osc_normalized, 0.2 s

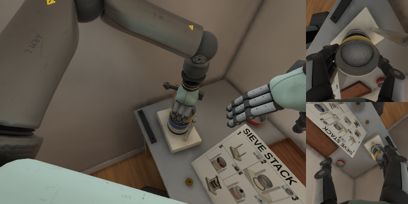R 355 -200 392, 1 0 -100, 0 100 0, 126, tips 0 -75 145, 23 74 147, 0 74 147, -23 74 147. L 492 -28 183, -1 -1 -100, 98 -22 0, 96, tips 0 58 145, 23 -51 147, 0 -56 146, -23 -51 147. Base. Camera 127 16 690, 59 14 -80, 24 -97 0

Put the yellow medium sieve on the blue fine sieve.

[0.000, 0.000, 0.000, 0.000, 0.000, 0.000, -1.00, 0.000, 0.000, 0.000, 0.000, 0.000, 0.000, 0.000, 0.000, 0.000, 0.000, 0.000, 0.000, 0.001, 0.019, -0.039, 0.000, 0.000, 0.000, -0.29, 0.000, 0.000, 0.000, 0.000, 0.000, 0.000, 0.000, 0.000, 0.000, 0.000, 0.000, 0.000, 0.000, 0.000, 0.000]
